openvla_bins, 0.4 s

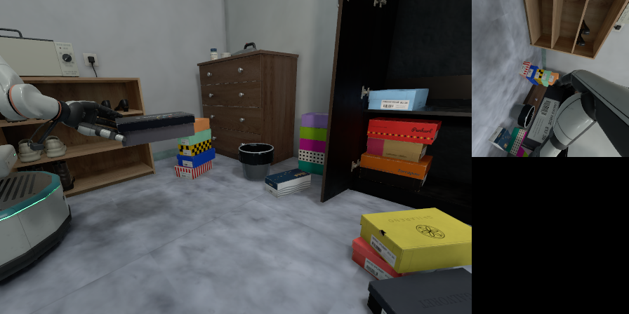R -434 -85 807, 80 28 53, -48 -24 84, 136, tips 22 -28 169, 30 158 171, 6 157 174, -18 162 164, -39 150 144. Base. Camera 614, -4 -95 -31

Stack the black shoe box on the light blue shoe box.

118 114 123 127 122 127 255 129 127 127 128 128 128 128 128 128 128 128 128 128 128 128 128 128 128
